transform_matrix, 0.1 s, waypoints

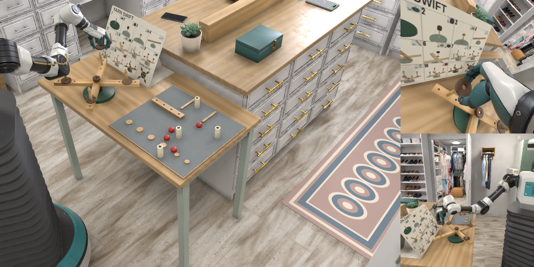R 497 -546 995, 6 -2 -100, -24 -97 1, 44, tips 15 15 124, 24 76 126, 7 74 126, -10 42 56, -22 42 51. Base. Camera -1351 -440 2088, 69 -24 -69, -31 -95 2
matrix: 0.968 -0.244 0.055 0.497 -0.243 -0.970 -0.021 -0.546 0.059 0.007 -0.998 0.995; gripper: 0.044; thumb: 0.015 0.015 0.124; index: 0.024 0.076 0.126; middle: 0.007 0.074 0.126; ring: -0.010 0.042 0.056; little: -0.022 0.042 0.051
base: 0.000 0.000 0.000

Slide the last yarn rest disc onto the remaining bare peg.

matrix: 0.970 -0.237 0.048 0.501 -0.236 -0.971 -0.021 -0.543 0.052 0.009 -0.999 0.985; gripper: 0.030; thumb: 0.016 0.033 0.121; index: 0.023 0.066 0.124; middle: 0.006 0.064 0.123; little: -0.021 0.041 0.052
base: 0.000 0.000 0.001
